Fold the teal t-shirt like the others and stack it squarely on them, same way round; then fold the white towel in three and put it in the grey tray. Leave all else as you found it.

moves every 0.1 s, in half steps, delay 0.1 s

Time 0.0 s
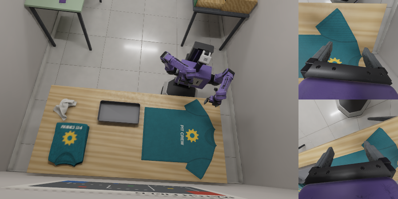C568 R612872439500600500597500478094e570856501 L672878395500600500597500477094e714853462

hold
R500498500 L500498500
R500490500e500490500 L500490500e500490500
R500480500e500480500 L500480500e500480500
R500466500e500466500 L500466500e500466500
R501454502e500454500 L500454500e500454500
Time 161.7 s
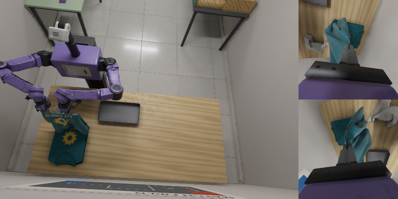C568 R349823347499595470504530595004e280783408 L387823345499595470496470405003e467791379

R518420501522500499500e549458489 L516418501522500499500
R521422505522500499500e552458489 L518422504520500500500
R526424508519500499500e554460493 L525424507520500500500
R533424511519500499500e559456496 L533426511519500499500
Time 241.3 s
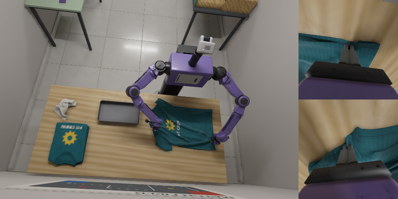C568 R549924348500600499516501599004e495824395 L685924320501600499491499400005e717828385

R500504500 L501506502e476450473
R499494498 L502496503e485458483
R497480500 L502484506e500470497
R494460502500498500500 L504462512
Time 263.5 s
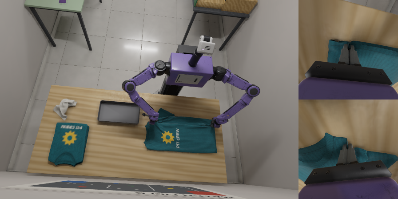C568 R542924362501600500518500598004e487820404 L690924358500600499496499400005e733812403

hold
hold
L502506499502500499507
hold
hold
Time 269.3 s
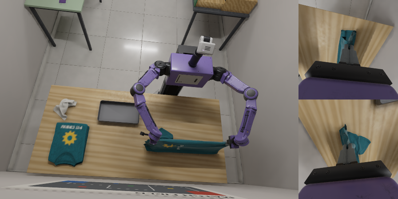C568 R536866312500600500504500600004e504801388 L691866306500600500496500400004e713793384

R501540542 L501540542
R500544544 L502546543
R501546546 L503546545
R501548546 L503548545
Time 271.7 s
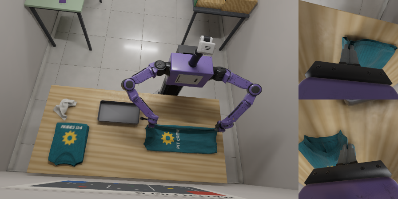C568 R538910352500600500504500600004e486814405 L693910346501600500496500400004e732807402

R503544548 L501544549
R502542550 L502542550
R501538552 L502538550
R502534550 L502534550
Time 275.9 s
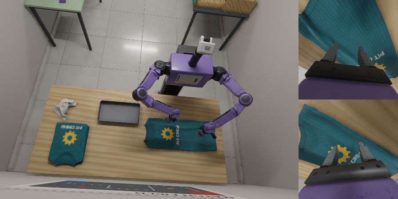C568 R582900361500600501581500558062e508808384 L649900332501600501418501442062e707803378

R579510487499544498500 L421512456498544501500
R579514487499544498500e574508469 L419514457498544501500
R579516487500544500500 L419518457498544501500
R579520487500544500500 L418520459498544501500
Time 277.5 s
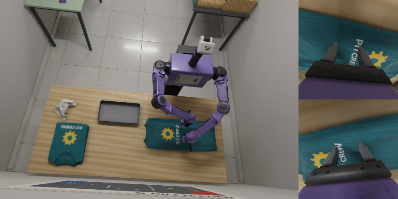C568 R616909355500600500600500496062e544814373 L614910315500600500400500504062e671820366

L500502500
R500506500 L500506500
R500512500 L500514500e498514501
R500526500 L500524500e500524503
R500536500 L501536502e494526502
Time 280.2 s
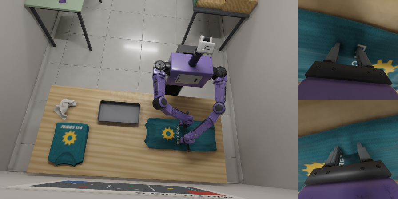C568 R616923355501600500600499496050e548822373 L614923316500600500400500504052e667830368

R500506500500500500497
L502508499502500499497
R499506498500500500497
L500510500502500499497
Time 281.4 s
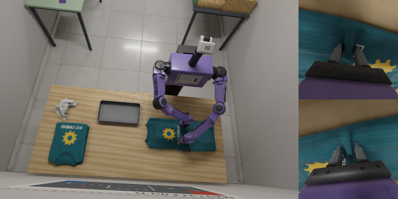C568 R616923355500600500600500496039e548822373 L614923316500600499400500504040e667830368

R500506500500500500497
L501508502500500500497
R499506498500500500497
Re496510501 L503510500500500500497
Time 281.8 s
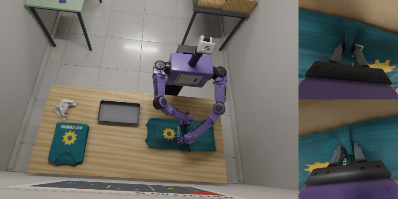C568 R616923355500600500600500496032e548822373 L614923316500600499400500504036e667830368

R499506498500500500497
L503510500502500499497
R499506498500500500497
L502510499502502499497
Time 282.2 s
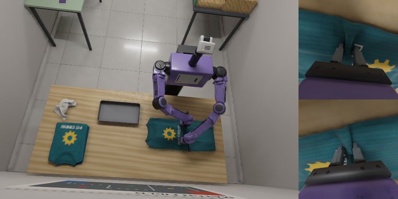C568 R616923355500600500600500496028e547823373 L614923316500600499400500504032e667830368

R500506500502500499497
L500510500500500500497
R500506500503500500497
L501508502500500500497
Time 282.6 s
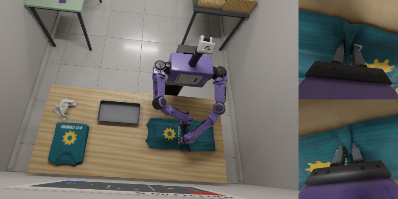C568 R616923355501600500600499496024e547823373 L614923316500600499400500504028e667830368

R502506499500500500497
R502506499500500500500 L503510500502500499497
R500506500500500500497
L503510500502500499497
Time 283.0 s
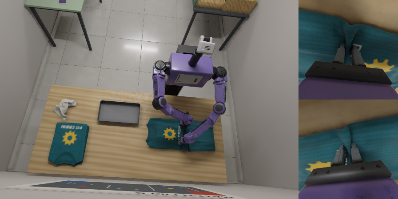C568 R616923355500600500600500496021e547823373 L614923316500600499400500504025e667829368

R499506498500500500497
L503510500500500500497
R500506500500500500497
L503510500502500499497
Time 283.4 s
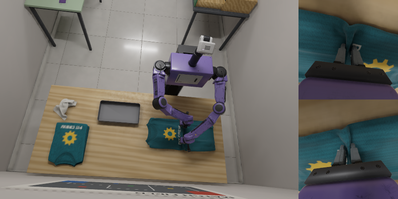C568 R616923355500600500600500496018e547823373 L614923316500600499400500504021e667830368

R500506500500500500497
L502510499502500499497
R502506499502500499497
L501510502500500500497
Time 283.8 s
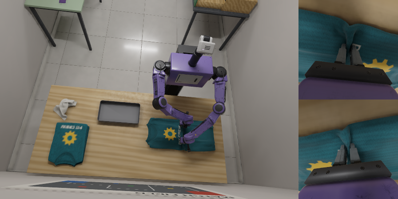C568 R616923355500600499600500496016e547823373 L614923316500600500400500504018e667830368

R502506499502500499497
L503510500500500500497
R500508500500500500497
L503510500502500499497
R500508500501500502497
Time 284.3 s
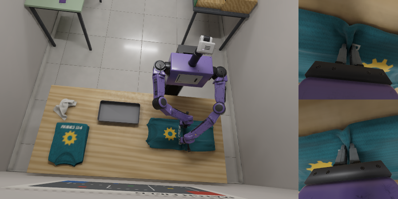C568 R616923355500600500600499496014e547823373 L614923316500600499400500504016e667829368

hold
hold
L503510500500502500497
hold
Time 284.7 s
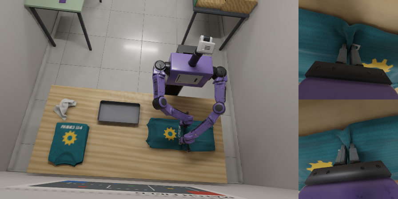C568 R616923355500600500600500496014e548823373 L614923316500600499400500504015e667829368

L503510500502500499497
L503510500502500499500
L503510500502500499497
R502506499502500499493 L503510500502500499490
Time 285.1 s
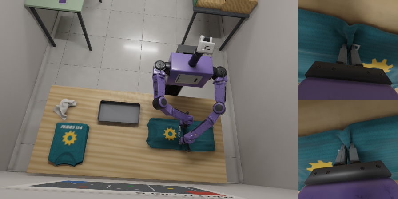C568 R616923355500600500600500496014e548823373 L614923316500600499400500504013e667829368

R502506499502500499493
R502508499502500499495
R500508500500500500495
hold
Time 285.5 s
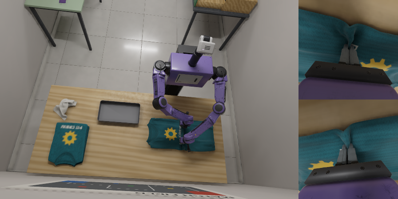C568 R616923355500600500600500496007e548823373 L614923316500600500400500504006e667829368

hold
hold
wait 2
R500498500 L503500500
R500488500 L503490500
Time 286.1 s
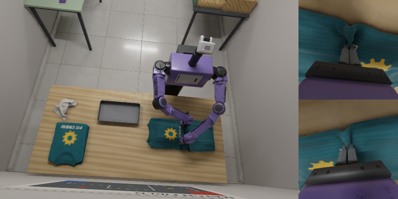C568 R616923355500600500600500496007e548823373 L614923316500600500400500504006e667829368

R500470500 L503472500
R500452500e486472498 L502452499
R501432502 L500432500
R500422503 L501422502e526454496
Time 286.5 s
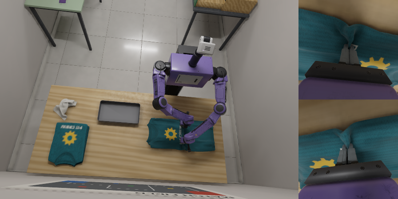C568 R616921355500600500600500496007e547820373 L614921316501600500400501504006e668827367

R500416503 L498416501e528456497
R498414501 L500414500e526454498
R501414502 L500414500
R500412503 L500414500
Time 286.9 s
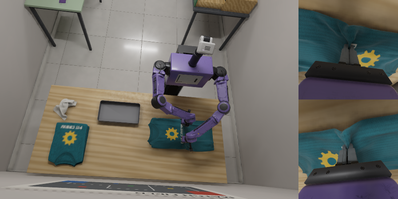C568 R616908355500600500600500496007e544813373 L614908316501600500400501504006e672820366

R501414504e483448507 L500412503
R501412504e486452508 L498412501
R500414503e484456509 L500412503
R500414503e485454511 L501412502
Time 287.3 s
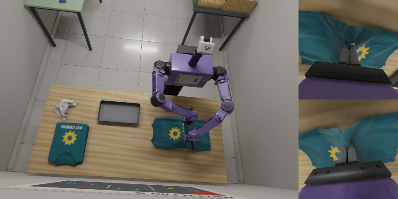C568 R616894356500600500600500496007e541804374 L614895316501600500400501504006e675812366

R500414503e487452512 L500414503
R500414503e488452514 L500414503
R500412503e488454514 L498412504
R501414504e489454515 L500412503
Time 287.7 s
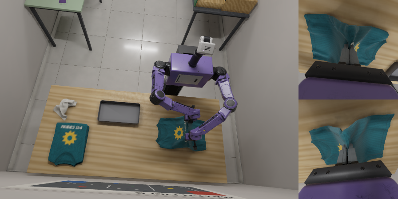C568 R616881356500600500600500496007e539797375 L614881316501600500400501504006e677805367

R501414504e489456515 L500412503
R501414504e490456517 L501414504
R499412506e493458518 L499412506
R499412506 L499412506
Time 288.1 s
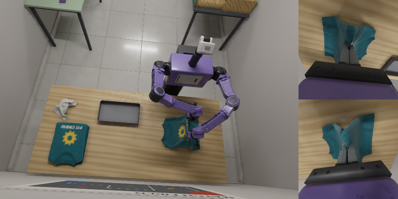C568 R616867356500600500600500496007e537790378 L614868316501600500400501504006e678798369

R499410508500498500500 L500410507500498500500
R499408508500496500500 L500408507500496500500
R498406511e492460523 L501406509
R497406512500496500500e492462523 L503406510500496500500
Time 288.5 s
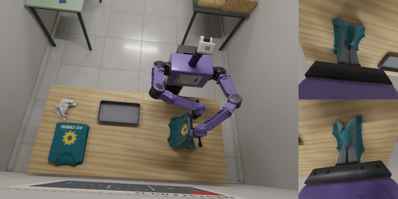C568 R616853357500600500600500497007e536783381 L614854317500600500400500503006e678791371

R495410514500496500500e491466521 L501410512500496500500
R494414512501494502500 L501414512500494500500
R493422510501492502500 L502422513500492500500
R490430507501488502500 L505428514500488500500e501470514
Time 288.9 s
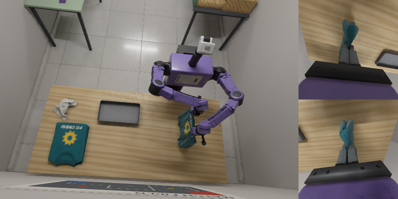C568 R615839359500600499600500499007e535777385 L614840319500600500400500501006e678784374

R485438506500480500500 L506438515500480500500
R479444505500474500500 L508444514500474500500
R472448506502468499500e473496510 L511450515502468499500
R466452508500466500500e469500508 L513452515502466499500
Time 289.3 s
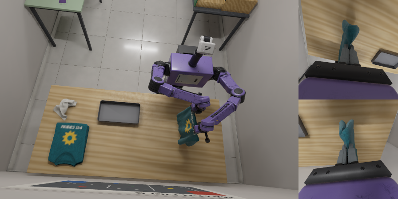C568 R613829360500600500600500508007e533773388 L615829321500600499400500492006e679780376

R461456508500466500500e466504508 L515456517500466500500
R461460511500466500500 L516458518500466500500
R463464510501466502500 L517464520500466500500
R464466509501466502500 L515466521500466500500
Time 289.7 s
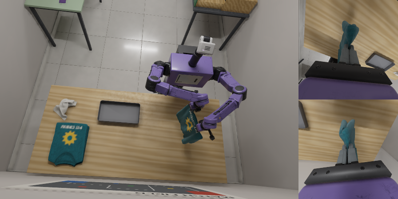C568 R608822361501600500597499526007e528773389 L617822323500600500403500474006e680775379

R468470506501466502500 L514468522500466500500
R468470504500466500500 L512470523500466500500
R468472504500464500500 L510472525500466500500
R468474501500464500500e477510502 L510472525500464500500
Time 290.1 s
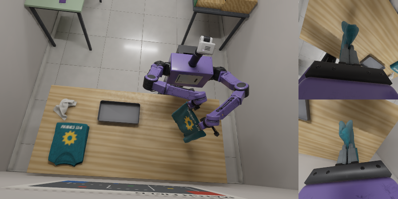C568 R602817363501600500590499543007e524773391 L620817327500600499410500457006e681770383

R470476500500466500500e478512501 L512476526502466499500
R470478497500466500500e482514499 L512476526502464499500
R472480496500466500500 L512480526502466499500
R474482494501466502500 L509480526500466500500
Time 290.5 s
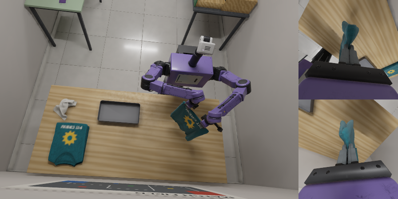C568 R598813363501600500581499559007e520775391 L621814330501600500419500441005e683766387

R474484494501466502500 L509482526500466500500
R475484493498466501500 L507484527500466500500
R477486492498464501500 L507486527500466500500
R477488489500464500500 L507488527500466500500
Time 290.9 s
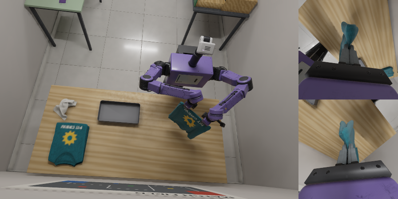C568 R594811362500600500571499571007e518776392 L623811334501600500430500429005e684763391

R478488487500466500500e491516491 L507488527500466500500
R479490485500466500500 L509488526500464500500e511484522
R483490483500466500500 L506490525500464500500
R484492485500466500500 L506490525500466500500
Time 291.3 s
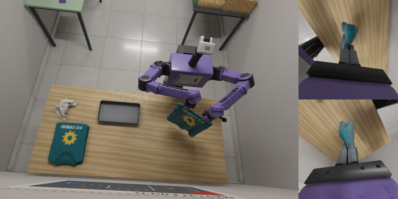C568 R590808360501600500554500584007e516778391 L624809338501600500446500416005e686759395

R487492482501466502500 L506492525500466500500
R488494484498466501500 L507492527500466500500
R490494483498466501500 L504494526500466500500
R490496483498464501500 L503494528501466502500
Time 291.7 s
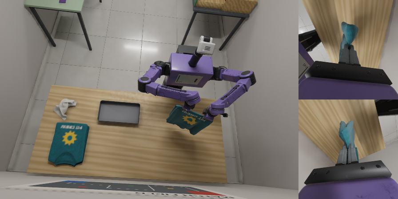C568 R588807357500600501538499592007e515780390 L625808342501600499462500407005e687757399

R490496480500466500500 L503496528500466500500
R490496480500466500500 L502496526500466500500
R493496480500468500500 L500496524500468500500
R494498482500470500500 L501498522500470500500
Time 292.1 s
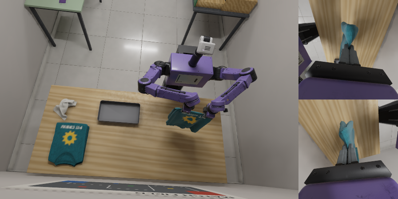C568 R586807354500600500520500598007e516782389 L625807346500600499480499402005e687754403

R497498485500476500500 L500498517500476500500
R497498490500482500500 L501498514500482500500
R498498494
hold
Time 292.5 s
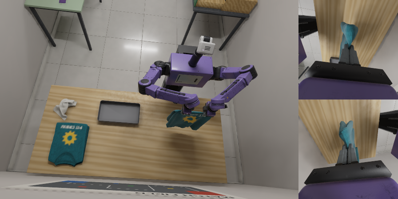C568 R585806352500600500506500600007e516783387 L625807349500600499494499400005e687753406

hold
hold
R500500500
hold
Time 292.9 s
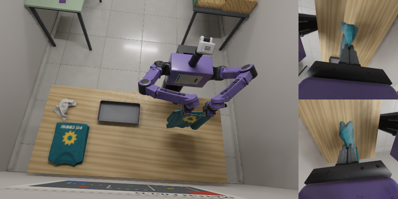C568 R585806351500600500504500600007e516784387 L625807350500600499496500400005e687752407

hold
hold
hold
hold
hold
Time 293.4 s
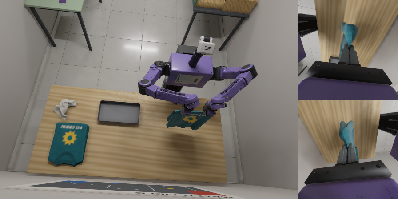C568 R585806351500600500504500600007e516784387 L625807350500600499495499400005e687752407

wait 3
B500500499
B499500495
B497500488
L498500501500498500500 B495500480
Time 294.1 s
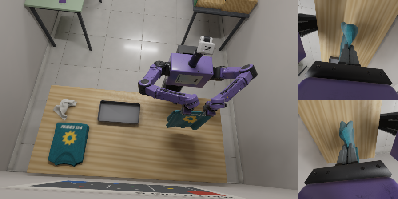C568 R585806351500600500504500600007e516784388 L625807350500600499495499400005e687752407

B493500472
B491500465
R497498502 L497498502500500500500 B489500458
B487501452
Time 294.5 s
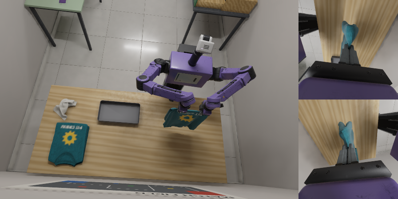C568 R578806356500600500512500599007e512784397 L618807351500600500489500401005e683752404

B485501445
R498500504 B484501439
B483501434
B482501429
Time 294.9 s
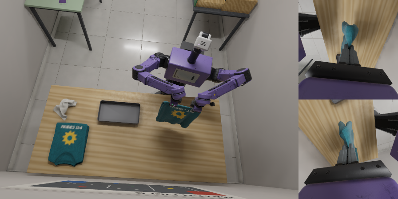C568 R563806367500600500526500597007e504784417 L602807357500600500474500403005e675752399

B480501425
B479502420
R501498502 L500498503 B478502416
B477502413
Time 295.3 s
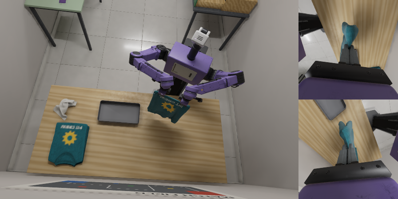C568 R546807386500600500545500589007e499784448 L582807368500600500455500411005e662752395

R500498503 L500498503500502500500 B477502413
L501500502 B476502410
B476502408
B476502408
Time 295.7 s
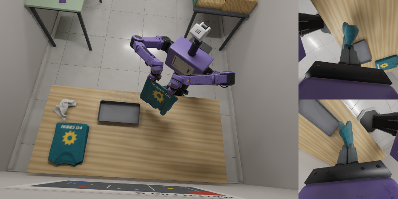C568 R532806413501600500565500576007e501784484 L562807387500600500434500425005e646752393

B476502408
B476502409
B476502409
B477502412
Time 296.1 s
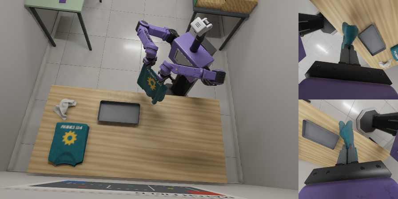C568 R524806444501600500582500557007e512784521 L547807411500600500417500444005e630752395

B478502415
B479502418
B479502421
B480502426
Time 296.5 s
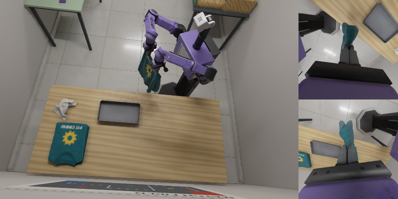C568 R524806474500600500594500535007e531784551 L539807436500600500406500465005e615752401

B482502431
B484502436
B485501442
L499500496 B486501449
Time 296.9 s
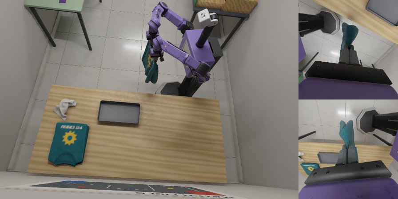C568 R530806498500600500599500516006e552784572 L537807458500600500401500485005e605752409

R499500496 B488501455
B490501460
B492501467
B493501474
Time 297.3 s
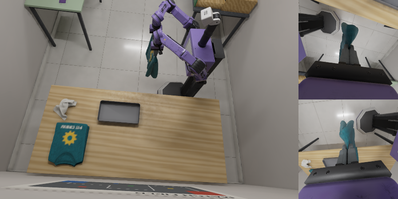C568 R536806512500600500600500503006e567784583 L538807472500600500400500498005e599752414

B495501482
L500500497500498500500 B497501490
R500498497 B500501496
B505501499
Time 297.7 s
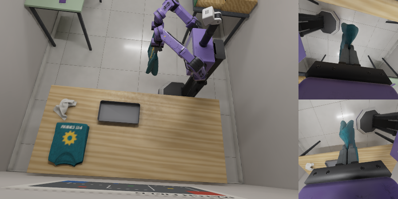C568 R540806518500600500600500498006e575784587 L539807478500600500400500503005e597752417

B510501500
B516501499
B522501497
R496502501 L496500501 B528500496
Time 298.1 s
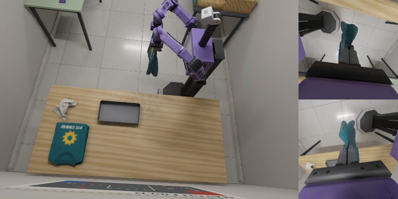C568 R537806517500600500600500498006e571784587 L536807477500600500400500502005e594752417

B534500494
B539500494
B544500495
B548500495
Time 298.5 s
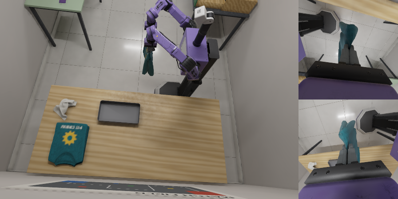C568 R524806518500600500600500498006e558784587 L523807477500600500400500501005e581752417

B553500495
B558499496
B562499496
B566499497
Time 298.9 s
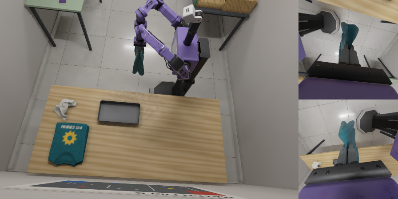C568 R503806518500600500600500498006e537784588 L503807478500600500400500502005e561752418

B569499498
B572499498
B575499499
B577499500
